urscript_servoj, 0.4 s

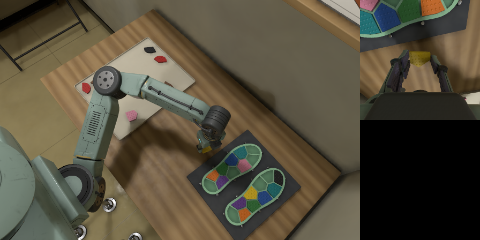R joints -40 109 81 109 -111 -93 36, 659 -133 68, 0 1 -100, -96 28 1, 49. Torso joints 568. Base. Camera 393 -278 962, 27 30 -91, 75 -66 0
servoj([-0.7014, 1.8950, 1.4103, 1.8946, -1.9305, -1.6200, 0.6270])
rq_move(150)
set_torso([0.568])
set_base([0.000, 0.000, 0.0000])

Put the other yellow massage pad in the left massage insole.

servoj([-0.4168, 1.9026, 1.4786, 1.7206, -1.9139, -1.6062, 0.4524])
rq_move(170)
